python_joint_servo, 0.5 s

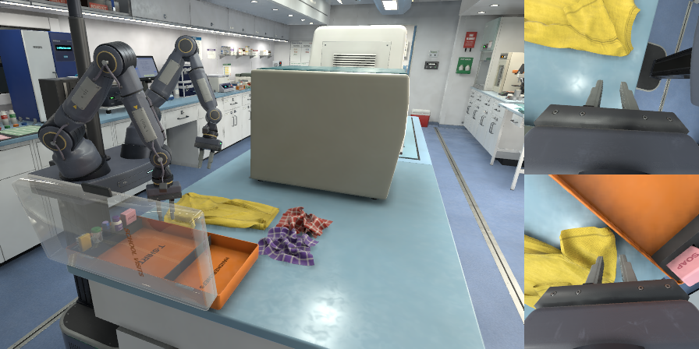R joints -23 52 -15 117 -24 19 83, 386 -115 40, 0 0 -100, -72 -69 0, 29. L joints 20 25 -6 126 13 32 -116, 330 236 115, 0 -42 -91, -98 -16 7, 31. Torso joints 596. Base. Camera 1077 -946 579, -35 87 -34, 93 38 2
right.servo_j([-0.402, 0.902, -0.266, 2.037, -0.422, 0.328, 1.440])
right.gripper.move(0.029)
left.servo_j([0.344, 0.432, -0.099, 2.198, 0.222, 0.556, -2.020])
left.gripper.move(0.031)
torso.move(0.596)
base.move(0.000, 0.000, 0.000)

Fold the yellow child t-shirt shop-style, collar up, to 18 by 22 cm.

right.servo_j([-0.399, 0.978, -0.288, 2.023, -0.418, 0.255, 1.459])
right.gripper.move(0.022)
left.servo_j([0.345, 0.434, -0.100, 2.196, 0.218, 0.560, -2.024])
